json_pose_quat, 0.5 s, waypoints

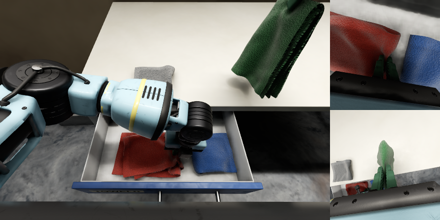R 580 -276 1064, 37 1 -93, 1 -100 0, 8. L 391 -41 692, 1 15 -99, -1 -99 -15, 8. Base. Head 0 56. Camera 213 0 1205, 56 0 -83, 0 -100 0
{"right": {"position": [0.580, -0.276, 1.064], "rotation": [0.002, -0.982, -0.003, -0.187], "gripper": 0.008}, "left": {"position": [0.391, -0.041, 0.692], "rotation": [0.073, -0.997, 0.006, -0.002], "gripper": 0.008}, "base": [0.000, 0.000, 0.000], "head": [0.001, 0.976]}

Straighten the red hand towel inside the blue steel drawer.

{"right": {"gripper": 0.004}, "left": {"position": [0.390, -0.033, 0.706], "rotation": [0.074, -0.997, 0.007, 0.000], "gripper": 0.004}, "head": [0.003, 0.977]}
